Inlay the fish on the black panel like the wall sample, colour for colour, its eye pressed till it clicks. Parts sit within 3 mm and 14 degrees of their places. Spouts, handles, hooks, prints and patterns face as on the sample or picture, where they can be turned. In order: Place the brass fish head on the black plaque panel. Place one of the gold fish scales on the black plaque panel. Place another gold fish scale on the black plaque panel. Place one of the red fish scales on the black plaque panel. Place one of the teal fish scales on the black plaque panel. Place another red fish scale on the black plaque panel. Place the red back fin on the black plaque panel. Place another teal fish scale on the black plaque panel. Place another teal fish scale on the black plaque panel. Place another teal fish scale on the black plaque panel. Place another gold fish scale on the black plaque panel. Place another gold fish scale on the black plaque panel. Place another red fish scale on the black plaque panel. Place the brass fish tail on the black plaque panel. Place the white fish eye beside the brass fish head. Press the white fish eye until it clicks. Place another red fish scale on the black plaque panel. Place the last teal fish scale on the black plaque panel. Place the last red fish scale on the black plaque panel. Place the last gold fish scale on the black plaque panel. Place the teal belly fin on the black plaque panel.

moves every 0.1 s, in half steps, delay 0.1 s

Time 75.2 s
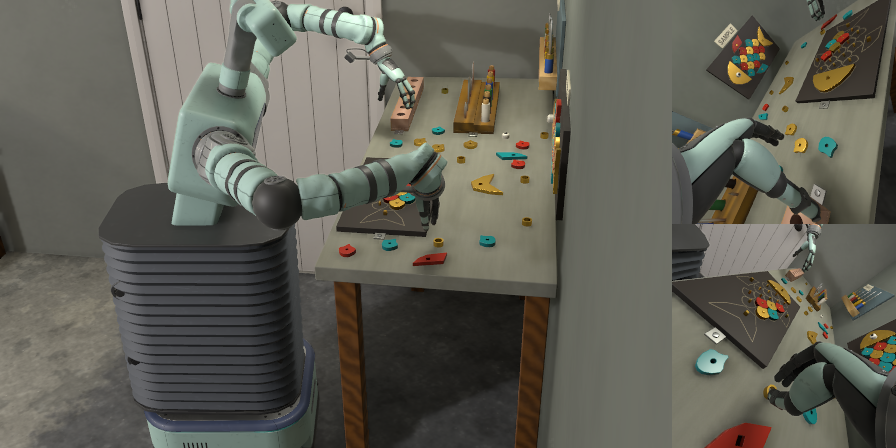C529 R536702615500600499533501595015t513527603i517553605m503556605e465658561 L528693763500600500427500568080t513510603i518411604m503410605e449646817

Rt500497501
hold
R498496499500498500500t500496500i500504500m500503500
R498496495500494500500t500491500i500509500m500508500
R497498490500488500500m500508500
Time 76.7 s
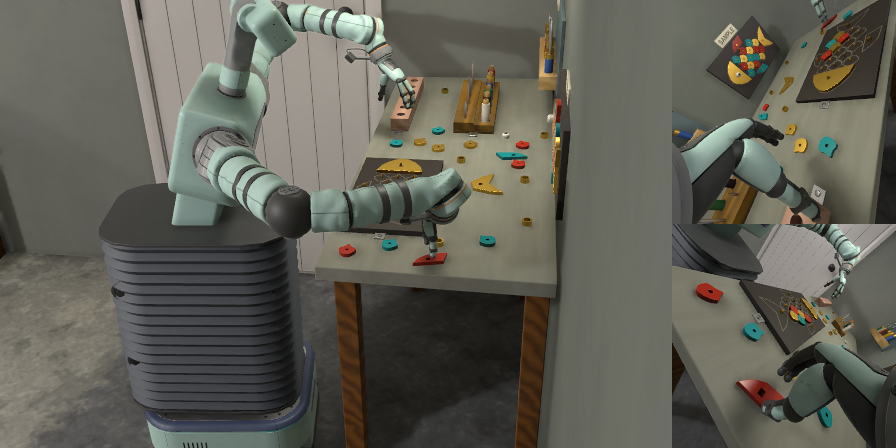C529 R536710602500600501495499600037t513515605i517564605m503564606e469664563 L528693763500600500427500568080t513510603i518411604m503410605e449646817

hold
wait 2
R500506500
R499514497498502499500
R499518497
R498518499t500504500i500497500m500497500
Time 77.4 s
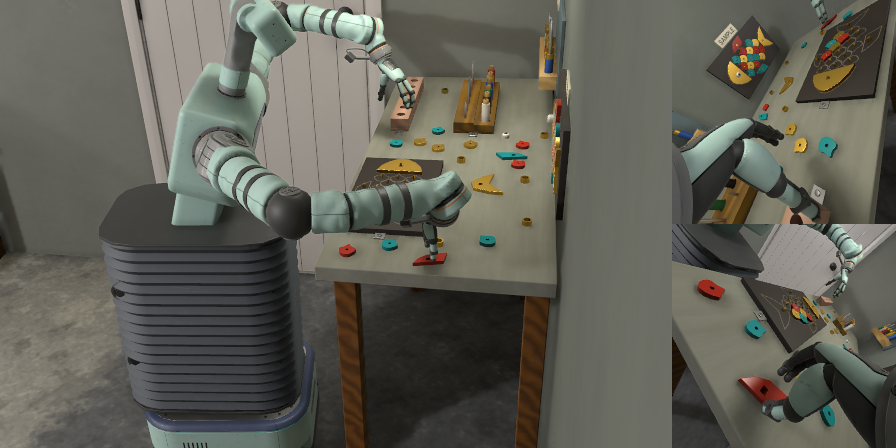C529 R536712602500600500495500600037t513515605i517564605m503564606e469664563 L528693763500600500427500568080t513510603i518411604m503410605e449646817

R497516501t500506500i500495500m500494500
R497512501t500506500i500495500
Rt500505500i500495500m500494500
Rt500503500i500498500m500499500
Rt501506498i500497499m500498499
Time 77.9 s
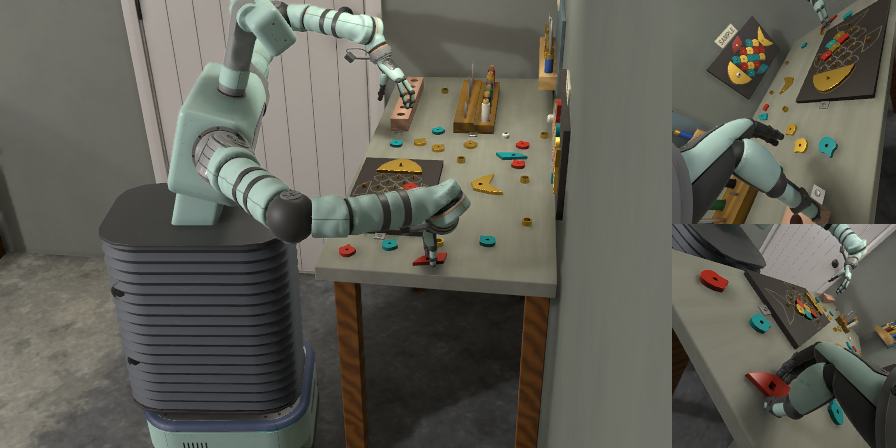C529 R536715602500600500496500600027t513519605i517559605m503559606e470666563 L528693763500600500427500568080t513510603i518411604m503410605e449646817

Rt501510497i500495498m500497498
Rm500497499
Rt500509498i500494499m500496499
hold
hold
R498494499
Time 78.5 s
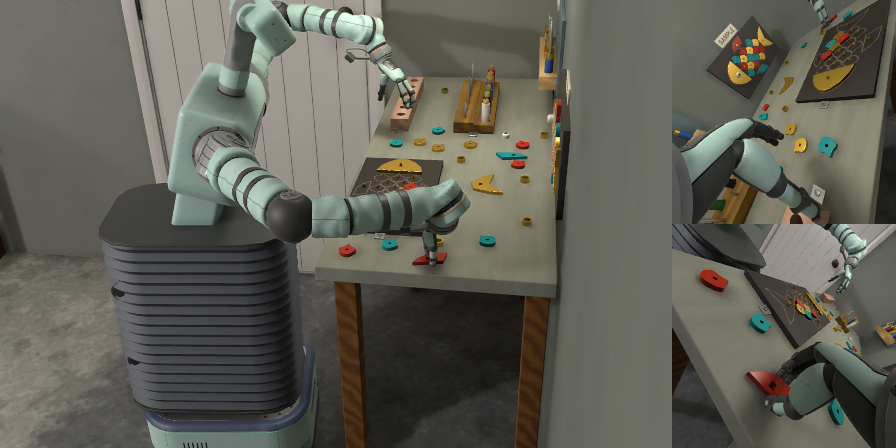C529 R537715602500600500496500600025t513521604i517558605m503559605e470666563 L528693763500600500427500568080t513510603i518411604m503410605e449646817

R498486499
R498474499
R497466501
R496462505500504500500
R498460510500512500500
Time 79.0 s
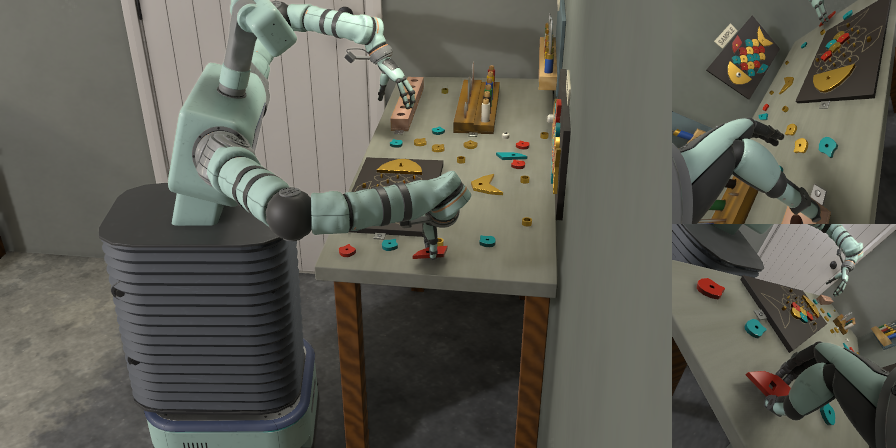C529 R537710602500600500496500600025t513521604i518558605m503559605e469664563 L528693763500600500427500568080t513510603i518411604m503410605e449646817

R500460522500522500500
R500464532500530500500
R498476542500534500500e491482496
R499488551500536500500e494484500 Le505498498
R502496555500538500500
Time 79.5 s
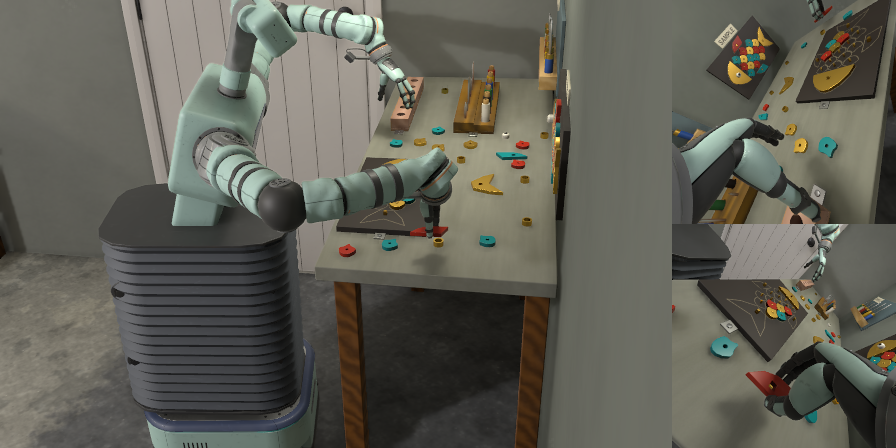C529 R537703611500600499522501598025t513521604i518558605m503559605e467659562 L528693763500600500427500568080t513510603i518411604m503410605e449646817

R502496555503538499500
R500498554503538499500
R500496556501538498500
R500498556500536500500
R500496556500536500500
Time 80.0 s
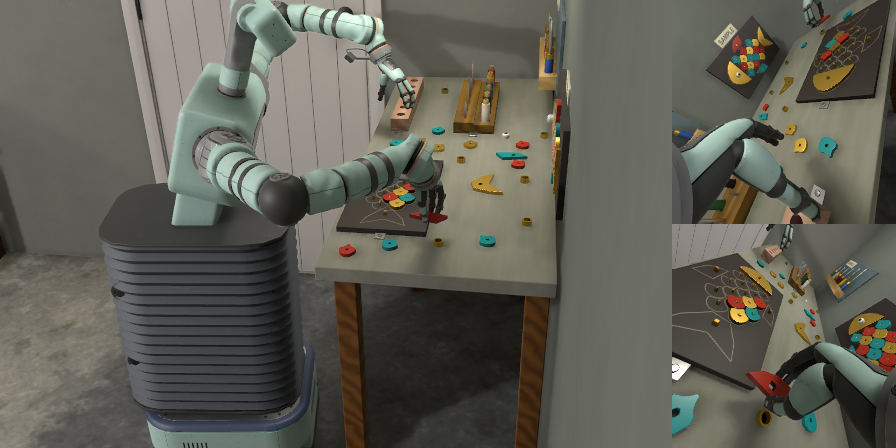C529 R538703626500600499555501583025t513521604i518558605m503559605e467657563 L528693763500600500427500568080t513510603i518411604m503410605e449646817

R502496555501538498500
R500496554501538498500
R500496554500538500500
R500496556502538501500
R500496556502538501500
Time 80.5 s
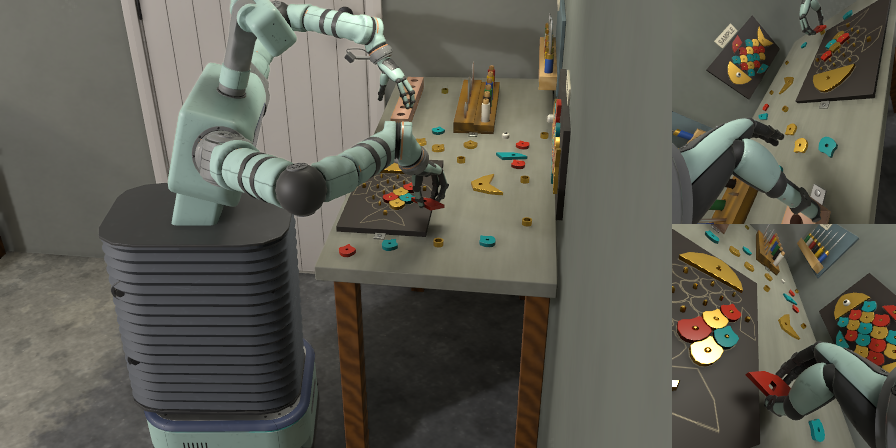C529 R539703641500600499581501559025t513521604i518558605m503559605e474655568 L528693763500600500427500568080t513510603i518411604m503410605e449646817

R500496554500538500500
R500496554501538498500
R500496554501538498500
R500496554500538500500
R500496554500538500500
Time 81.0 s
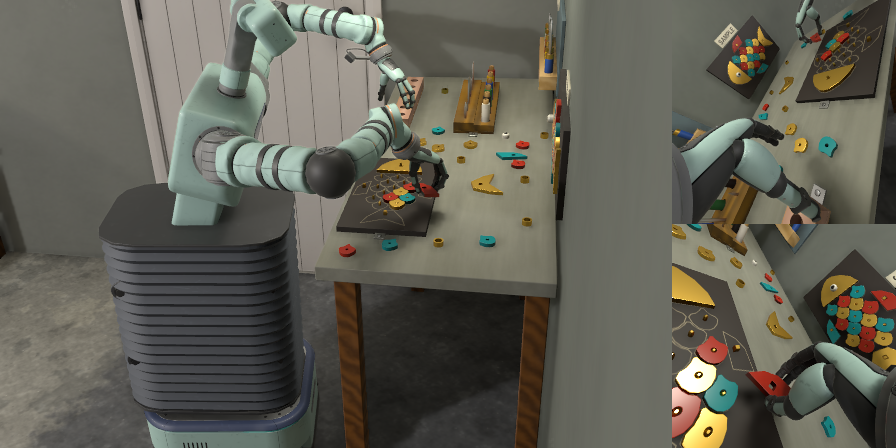C529 R539703656500600499596500527025t513521604i518558605m503559605e487653579 L528693763500600500427500568080t513510603i518411604m503410605e449646817

R502496555500538500500
R500498554501538498500
R499508545501536498500e533480573
R499516534501534498500
R498514521500526500500
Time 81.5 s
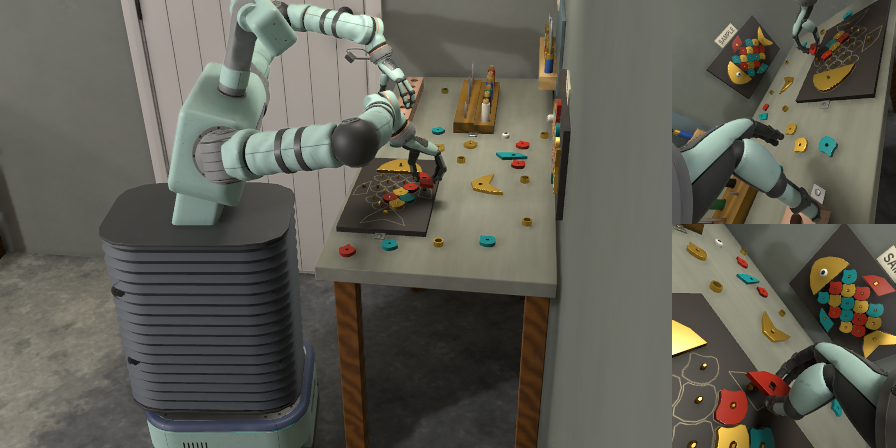C529 R541705671500600499599500488025t513521604i518558605m503559605e500647602 L528693763500600500427500568080t513510603i518411604m503410605e449645817

R497510512500516500500
hold
hold
hold
hold
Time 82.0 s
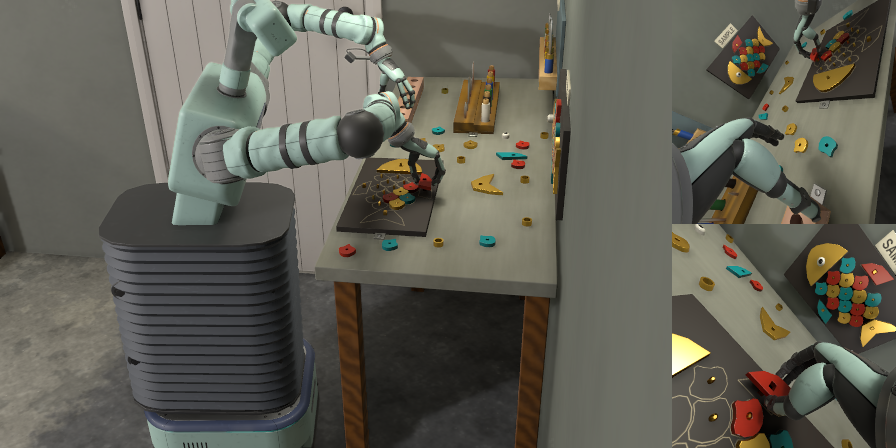C529 R541707673500600499598500481025t513521604i518558605m503559605e502647606 L528693763500600500427500568080t513510603i518411604m503410605e449645817

R498498499
hold
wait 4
R497496497
hold
hold
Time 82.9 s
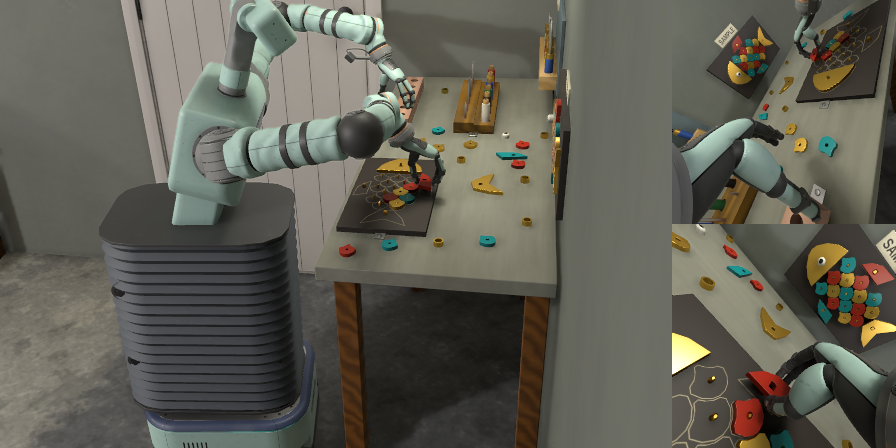C529 R540707673500600499598500481025t513521604i518558605m503559605e502647606 L528693763500600500427500568080t513510603i518411604m503410605e449646817

hold
R497502497
R497506497502502501500
R497506497
R497504497
hold
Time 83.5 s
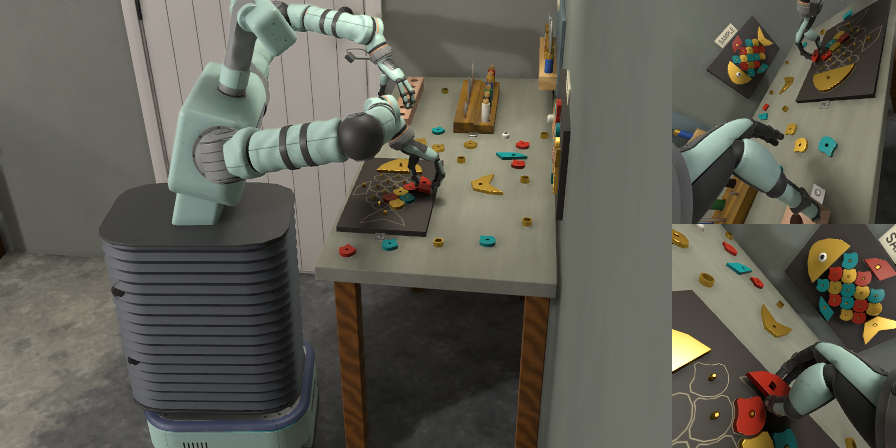C529 R540709673500600500598500481025t513521604i518558605m503559605e502648605 L528693763500600500427500568080t513510603i518411604m503410605e449646817

R498500499t500506499i500496499m500497499
Rt500502500i500499500m500499500
Rt500499500i500501500m500501500
Rt500499500i500502500m500502500
Rt500498500i500502500m500502500
